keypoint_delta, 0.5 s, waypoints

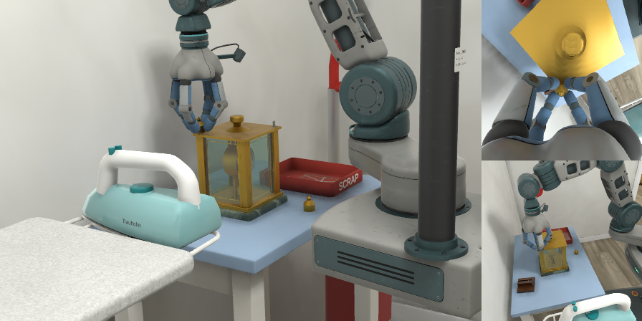R -104 366 1650, 0 100 0, -43 0 -90, 19, tips 0 -19 157, 19 0 157, 0 18 157, -20 0 156. Base. Camera 560, -1 26 96, 100 4 0

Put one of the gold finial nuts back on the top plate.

R500501501508500464494501534t500511495i486500493m502480489r516500492 B500500500
